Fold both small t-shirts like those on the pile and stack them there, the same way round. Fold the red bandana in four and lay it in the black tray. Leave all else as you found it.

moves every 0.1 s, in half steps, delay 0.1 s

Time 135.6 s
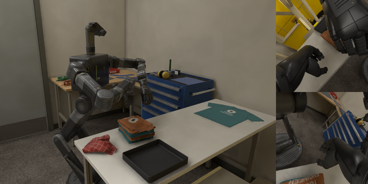C517 R481629613500600496497504600033t515523624i521571625m504571625r487571622l473573609e455589522 L516629623501600496471505596034t515477625i521429625m504428625r487428622l472427609e503569726

R529498555502516499500 L558498533502514499500
R529498555502518499500r500501500 L558498533502516499500m500499500r500499500l500499500
R530498557502518499500 L558498533502516499500
R530498557501518497500 L558500533503516501500t500501500i500499500l500499500
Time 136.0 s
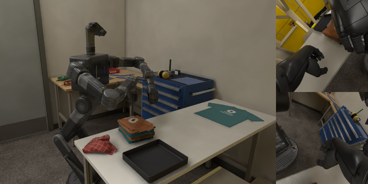C517 R488629624500600497509503600034t515523624i521571625m504571625r487572622l473573609e462590531 L528629630501600497481503598035t515478625i521428625m504428625r487427622l472426609e501567729

R529500559501516497500 L560500532503516501500
R528498560503516498500t500499500i500501500l500501500 L559498531502516499500t500501500l500499500
R528500560503516498500 L559498531502516499500
R528500560502516499500 L556498530502516499500t500501500m500499500r500499500
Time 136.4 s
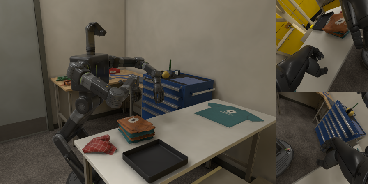C517 R494630636500600498520502598034t515522624i521571625m504571625r487572622l472574609e467592542 L540629637501600498491502600037t515479625i521427625m504428625r487427622l472425609e502568728

R525500559502516499500e526496557 L555500528502514499500
R525498559502516499500m500501500 L555500528502514499500i500499500l500499500
R524498558502516499500 L557500527502514499500
R521500557502514499500e520488555 L553500525502514499500t500501500
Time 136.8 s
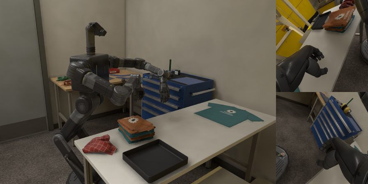C517 R500630649500600498531502595035t515522624i521572625m504572625r487572622l472574609e472591553 L552630643500600499501501600038t515479625i521427625m504427625r487426622l472424609e504570724

R520500555502514499500e523474552 L550500522502512499500
R521500553501512497500e523466549 L547500521502512499500m500499500r500499500
R517500550502512499500e517476550 L546500520502510499500
R515500547502512499500r500501500l500501500 L542498517502510499500
